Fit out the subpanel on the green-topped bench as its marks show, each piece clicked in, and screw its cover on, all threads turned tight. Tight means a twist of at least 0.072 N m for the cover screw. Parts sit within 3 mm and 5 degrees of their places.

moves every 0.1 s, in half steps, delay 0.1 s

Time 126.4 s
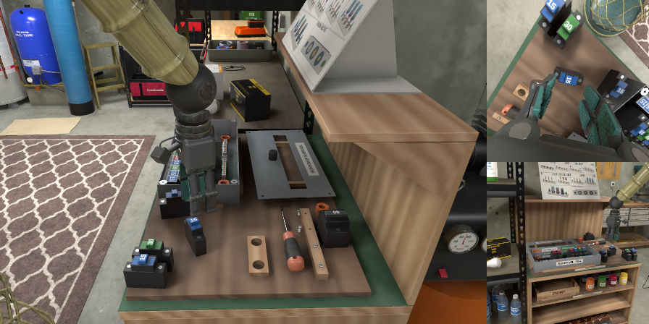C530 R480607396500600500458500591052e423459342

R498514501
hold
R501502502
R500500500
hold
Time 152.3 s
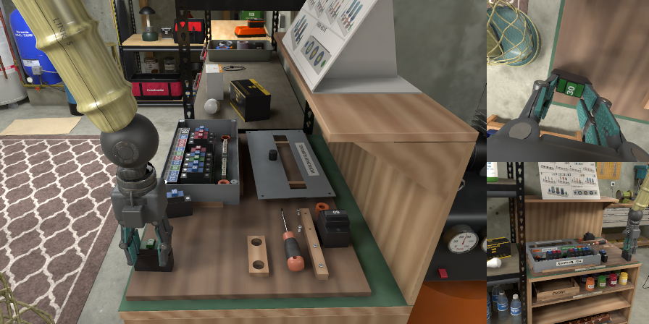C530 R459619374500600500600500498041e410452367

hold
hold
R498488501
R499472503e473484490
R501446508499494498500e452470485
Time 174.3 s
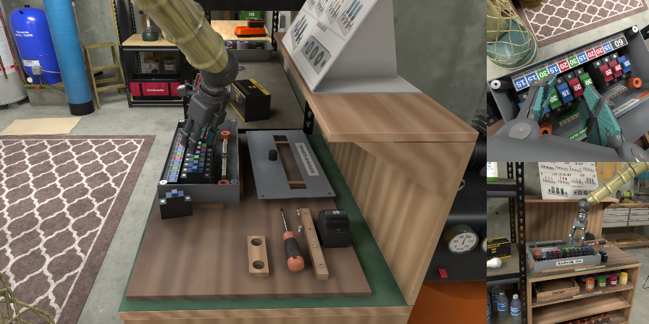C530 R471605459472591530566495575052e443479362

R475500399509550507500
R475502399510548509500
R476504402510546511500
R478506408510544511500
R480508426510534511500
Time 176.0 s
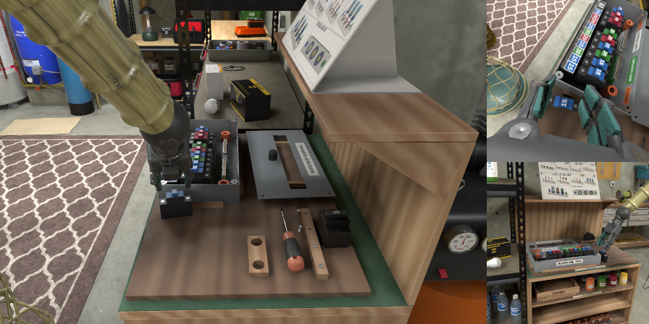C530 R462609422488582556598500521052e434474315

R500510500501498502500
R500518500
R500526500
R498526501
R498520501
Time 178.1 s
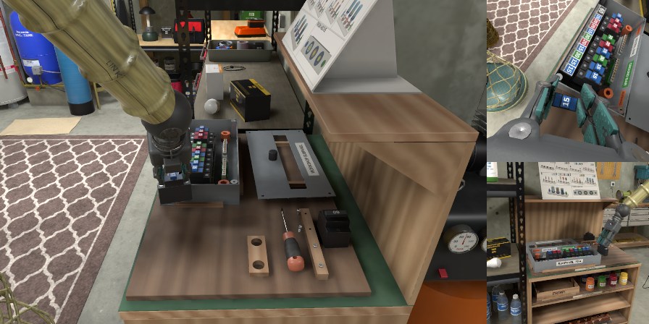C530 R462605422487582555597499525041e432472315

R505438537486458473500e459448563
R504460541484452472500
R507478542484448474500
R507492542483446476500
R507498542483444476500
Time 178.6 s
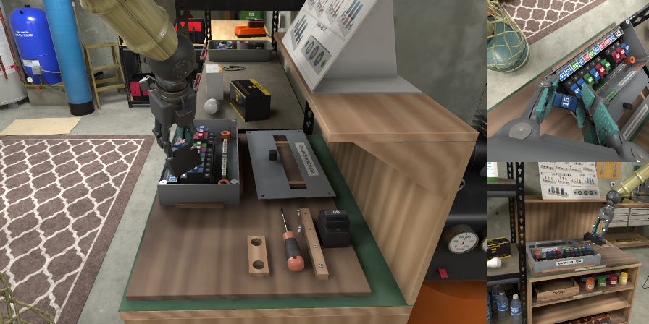C530 R464590432489592537574483565041e422459331

R505500543484446478500
R505500543483444481500e505504568
R504500541481444483500e510510564
R506500540481442488500e512512564
R507500542481442490500e512514564
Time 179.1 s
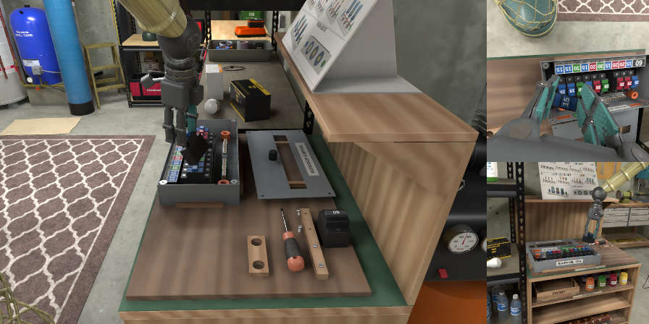C530 R465590444492598515527487595041e423459350

R505500543482442491500
R505500543481442494500
R505500543480442497500
R505500543481442500500
R506500540480442503500e521534554
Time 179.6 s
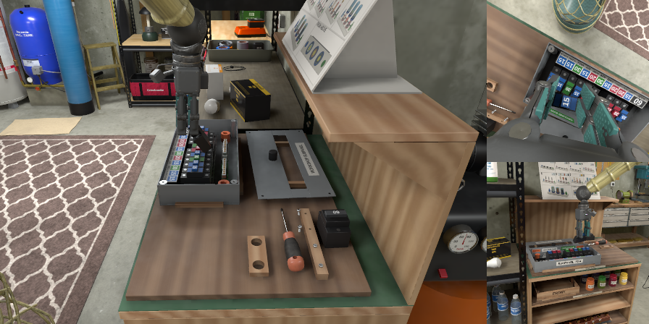C530 R467590455495600493472505596041e427464368

R506498540479442505500e520538557
R505500543479444507500e519538559
R505500543480444509500
R505500543479444512500
R504502541478444514500
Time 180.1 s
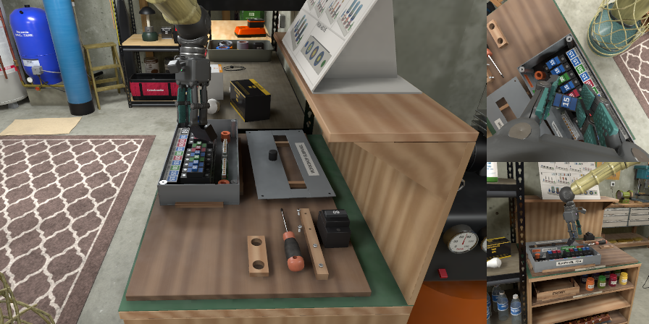C530 R469590466497596471426518565041e432474384

R505504543477444519500
R507506542478446521500e514556563
R506508540478448523500e512558564
R505512538478452523500e508558563
R503518533481460519500e505554556
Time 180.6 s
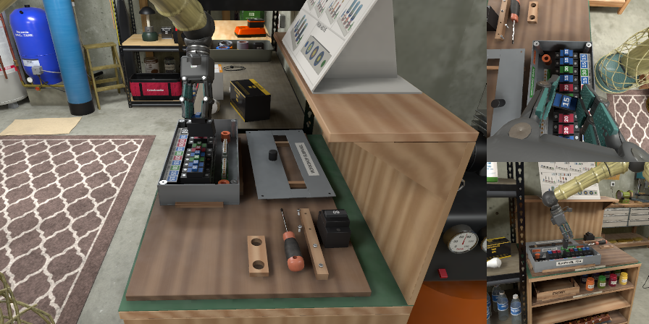C530 R470591477499587451402509518041e435488401

R500522525486470515500
R500518513491482510500
R499514504
R500508500500498500500
R500504500
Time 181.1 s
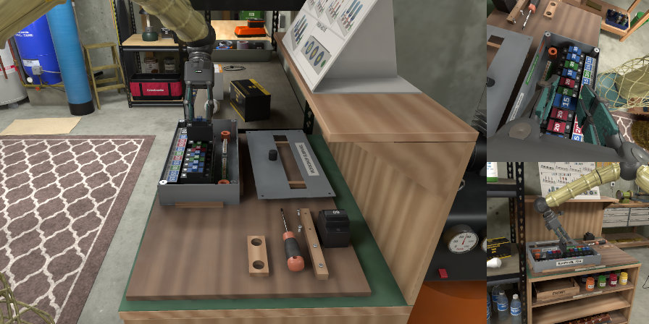C530 R471596482501582443400500498041e436498411

hold
hold
hold
R497504499
R495512498
R497524497499498498500
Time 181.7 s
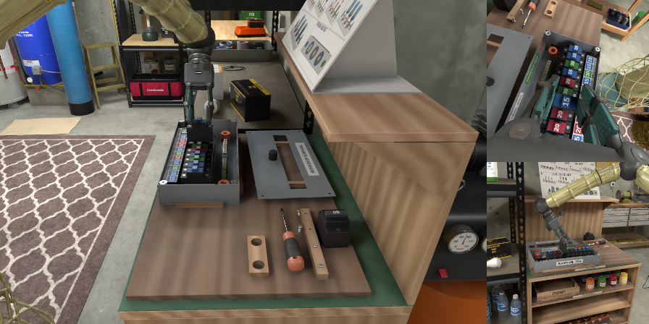C530 R470597482501582443400500498041e436498411

R497536499
R498548501
R499550503e513528508
R500542500
R500532500
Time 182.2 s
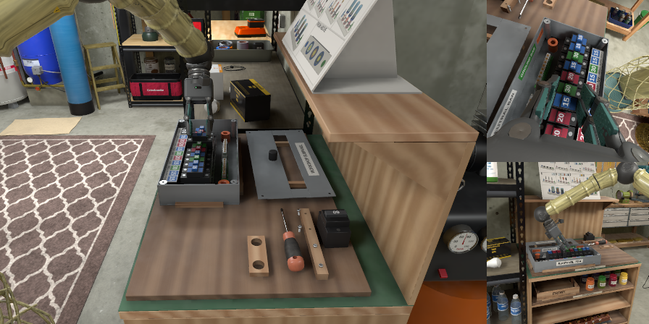C530 R470609481502582442400501497041e438503414

R498520501
R498512501
R500506500
hold
hold
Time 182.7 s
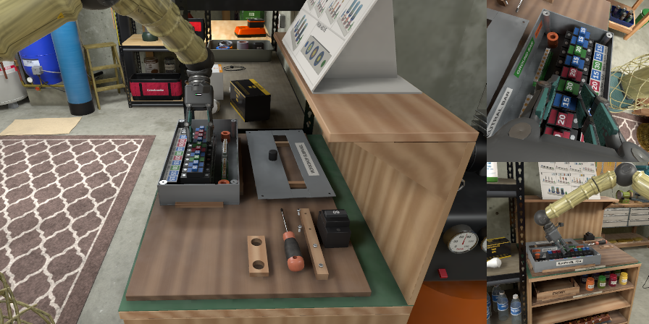C530 R470612481502582443400501497041e439506415

R499508498
R499514496
R501520496
R501526496
R500530494
hold
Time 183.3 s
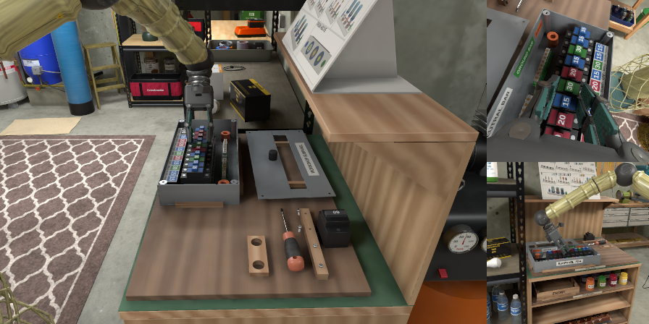C530 R470613481503582443400501497041e439506415

R501524496
R499514496
R499506498
R500500500
R500496500
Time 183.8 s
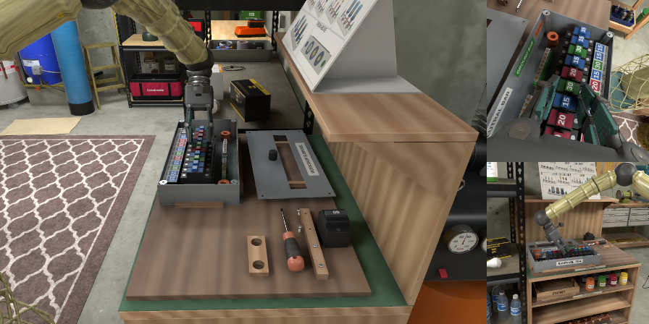C530 R470613481503582443400501497041e438506415

hold
hold
R500496500501500502510
R500496500501500502507
hold
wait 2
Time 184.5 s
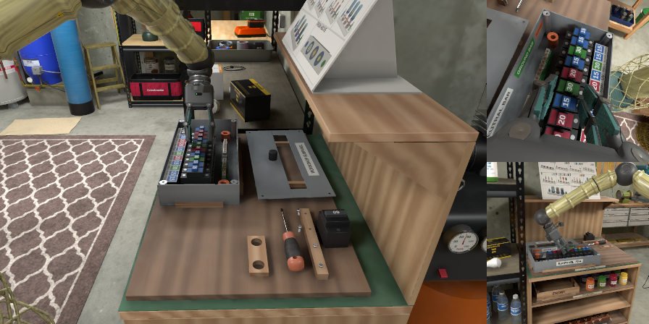C530 R470612481502582443400501497048e438505415

hold
Re507506495
R498500501e520518484
Re534530475
Re537536474
R500500500e536536475
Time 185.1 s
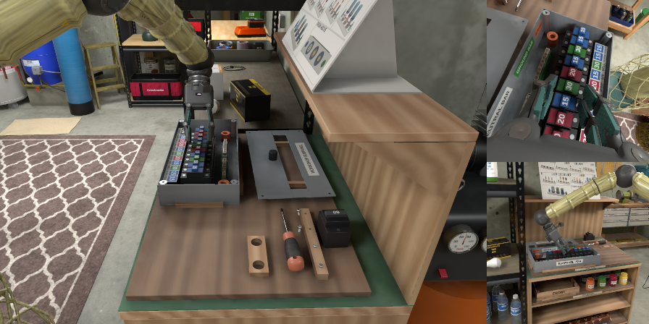C530 R470612482502582443400500497048e442509412

Re522526484
hold
hold
hold
hold
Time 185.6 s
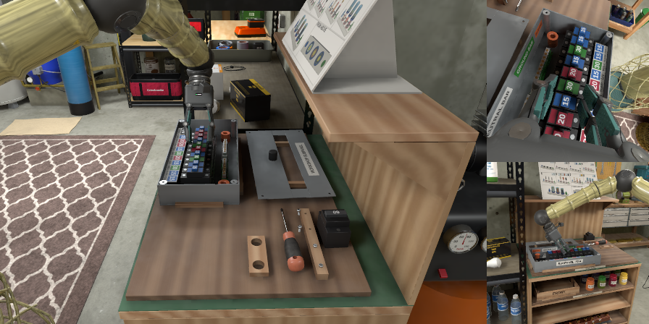C530 R470612482502582443400500497048e447514408

R500488500
R501474497499500498500
R511462488502504493500
R524460477506510487500e502464465
R546466456513518476500e509454442
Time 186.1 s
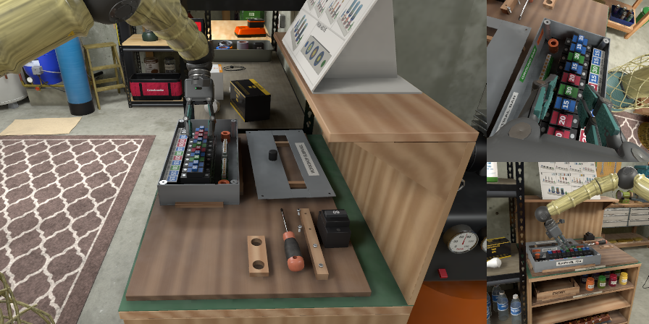C530 R472606480504583444400504499048e446510406

R563478437518524466500e508446427
R574484427520528461500e507446419
R576490426522530460504e507452417
R579496425525530462500e507458417
R579498423527530463500e505462418
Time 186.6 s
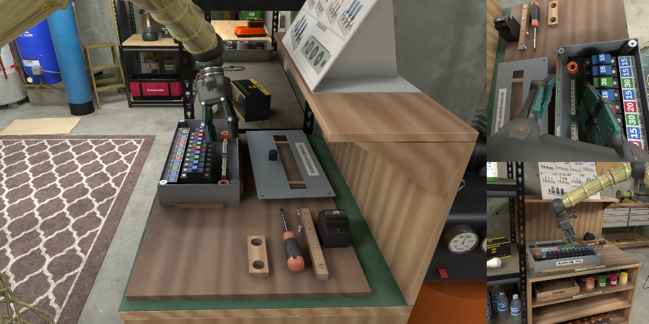C530 R490602462520588457409533526052e448497387

R579498423528532465500e501464419
R575498425528530467500e500470422
R576498426530530466500e502476421
R576498426533530467500e500480422
R577500424534530469500e500484422
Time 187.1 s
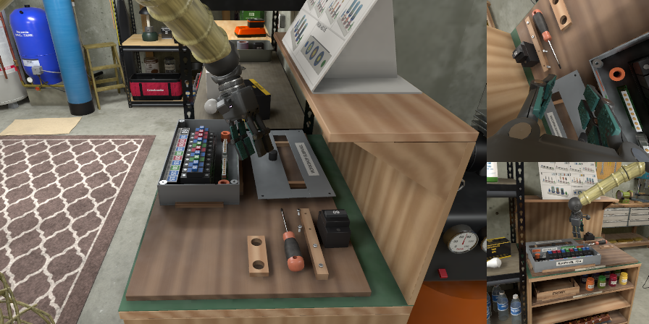C530 R511602442538588473436546561052e449489366

R577500424534530471500e500490423
R576500426537530472500e501494425
R578500426539530471500e502500423
R577502424539528473500e504508422
R578504426540528475500e506516421
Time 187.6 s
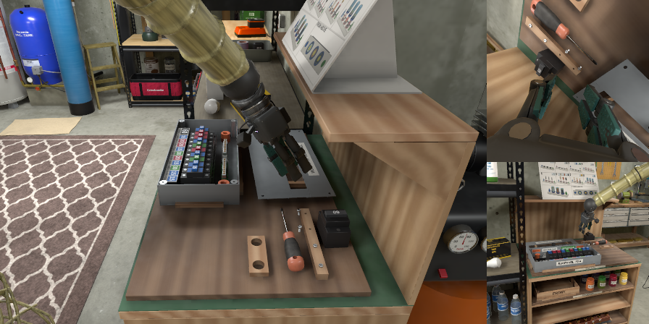C530 R532602421555583489468533589052e450486345

R576508426541528477500e510526420
R571512430539524478500e514536419
R558518443532518482500
R541520460523514488500
R524516479514508493500
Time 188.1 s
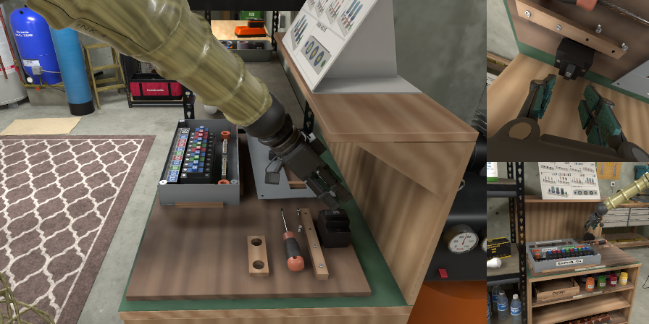C530 R551605403568573502492504600052e452494324

R509512495
R500506500
hold
hold
hold
hold
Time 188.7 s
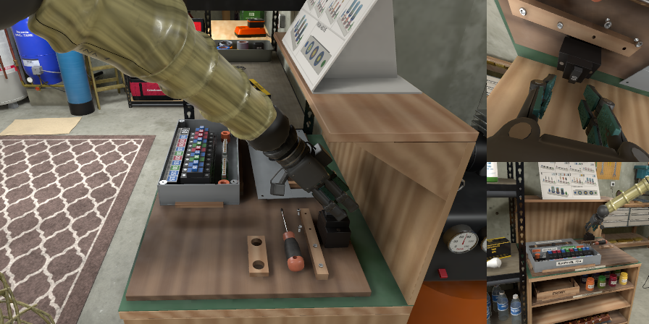C530 R553608401570571504495500600052e454498320

hold
hold
R499498503
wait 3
R503502501
R506506504501500497500
R506516506
R506526504502498499500
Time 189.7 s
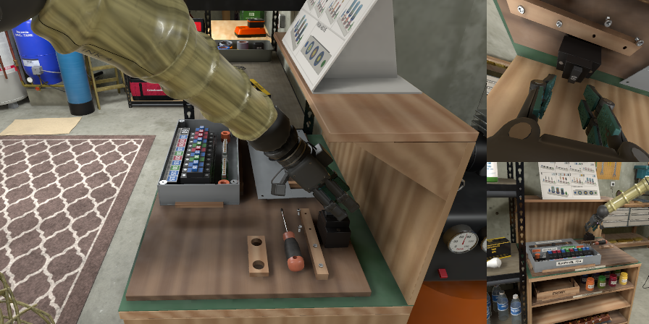C530 R553609402571571504495500600052e454498321

R503526503
R498520501
R496512501
R499508503
hold
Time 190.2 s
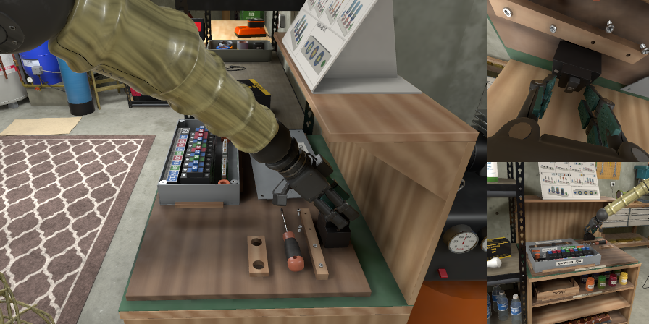C530 R554614402571571505494499600052e457502322

R498500501
R498498501500500500478
hold
hold
hold
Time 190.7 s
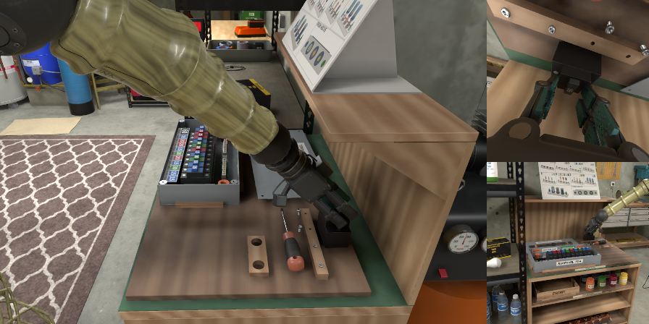C530 R554615402571571505494499600041e457502322

hold
hold
R498486501
R497468503
R491440512501498502500
R481420524499494504500e473456497
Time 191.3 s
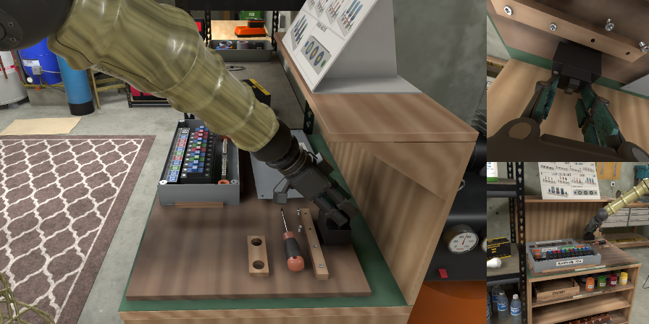C530 R554612402571571505494499600041e456501321

R467414544496488508500e470450500
R454422561498482511500
R445444577498476513500
R437466586498472513500e488480515
R433482592498468511500e499496515
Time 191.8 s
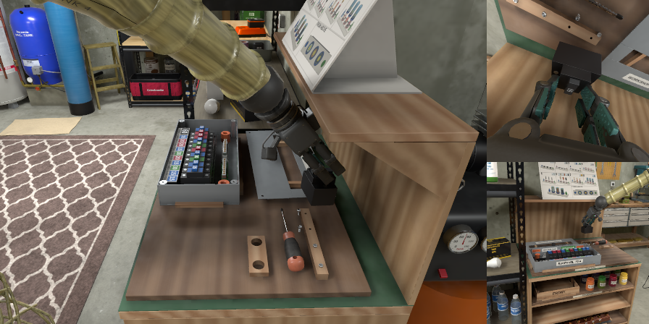C530 R546594413564576512483499599041e449489323

R433494592498464511500e505504515
R432500594500462511500e510508518
R432500594499462509500e513514519
R432496594498460507500e514516521
R431494592499460504500e516518520
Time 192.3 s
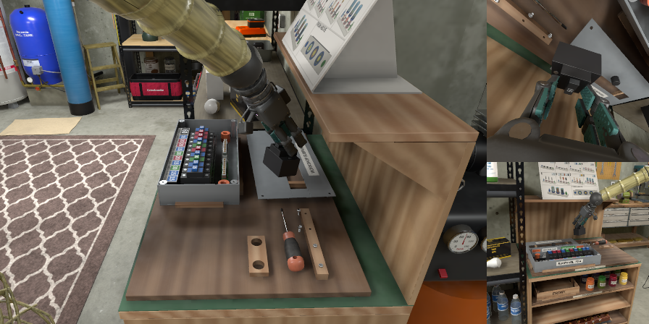C530 R527591440549582530451498587041e450489328

R431494592501462504500e516520522
R428496591503462503500e519524523
R428496591503460501500e519528525
R431496592504460501500e521530529
R431496592506462500500e521534531
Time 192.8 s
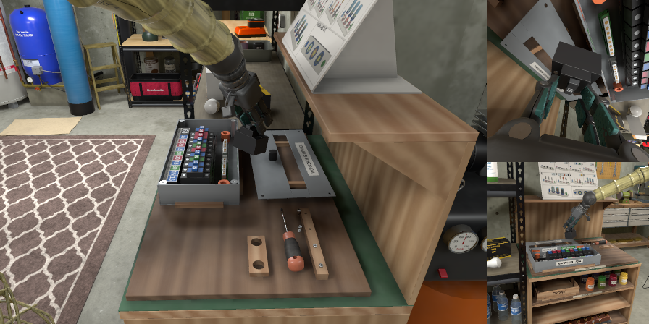C530 R510590462534583543426496567041e454494334

R430496591506462498500e522536532
R430496591508462497500e523538534
R428496591509462497500e524542538
R430498591511462496500e522544539
R430500591513464493500e522548543
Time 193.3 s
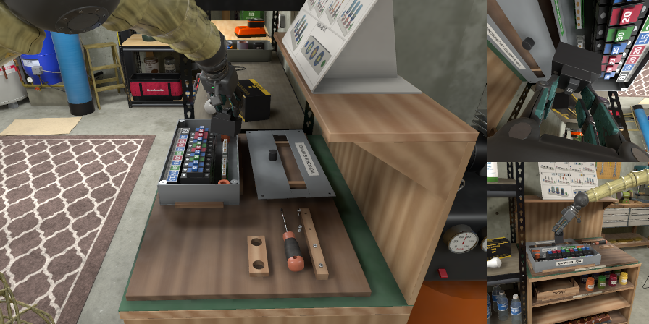C530 R490589489516580558406495533041e460503344

R430504591513464493500
R433510587513466493500
R446518570513474495500
R462524549511482496500e514546529
R478522527506490498500
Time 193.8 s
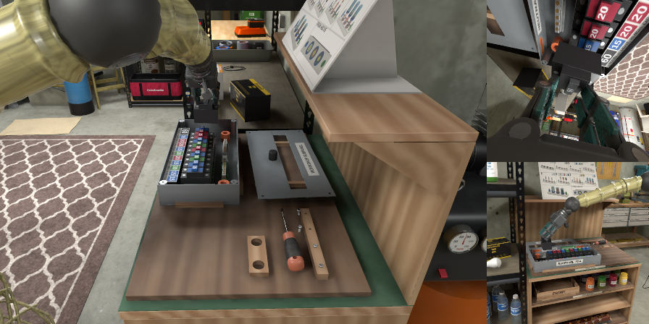C530 R473592511501573568400499503041e464515357

R491518510502496499500
R497506503
R497504499
hold
R500500500
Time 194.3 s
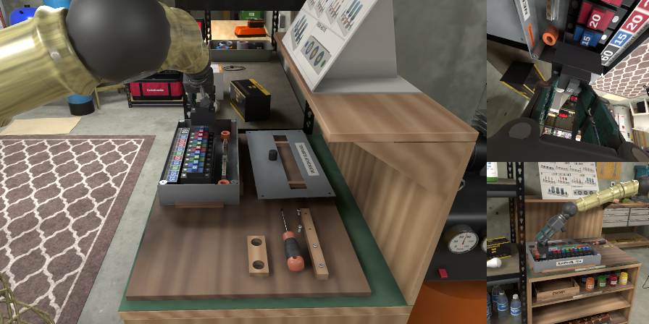C530 R470595515499571570400500498041e466520360

hold
hold
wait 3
R499498498
hold
hold
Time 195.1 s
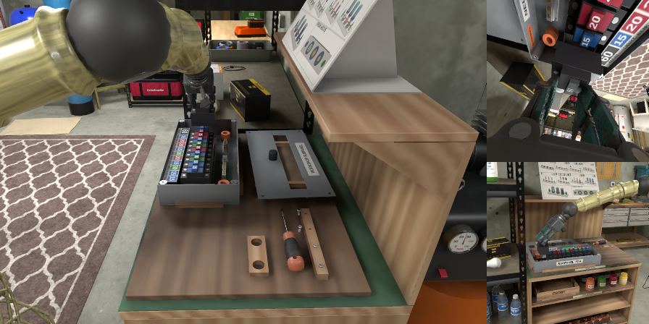C530 R470596515499571570400500498041e466520360

R500500500
hold
hold
R496502499500498500500
R493510498
R496524499
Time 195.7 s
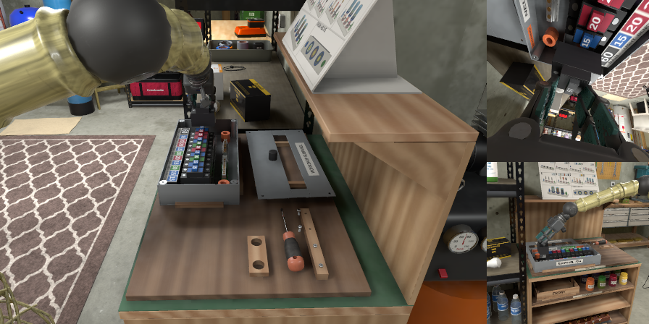C530 R470596515498571570400500498041e466520360

R498536501502500499500
R498546501e506522506
R497550499500500500500e507524508
R499542498e504518511
R500530500
